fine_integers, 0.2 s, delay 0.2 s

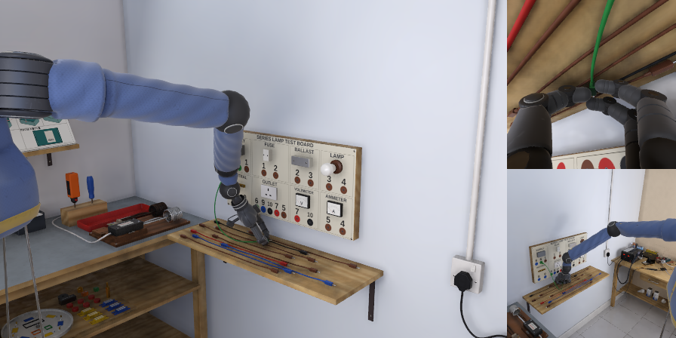R 984 -492 830, 36 -40 -85, 89 43 18, 0, tips 0 -12 158, 15 14 159, -15 2 156. Base. Camera -831 -1059 1577, 92 31 -24, 32 -95 -1
98371,-49209,83033,14311,21579,-1868,0,0,-1199,15774,1517,1438,15930,-1517,228,15558,0,0,0

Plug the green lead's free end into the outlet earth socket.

98137,-49100,85010,14294,21578,-1902,0,0,-272,15316,1517,283,15516,-1517,129,15622,-1,-3,3
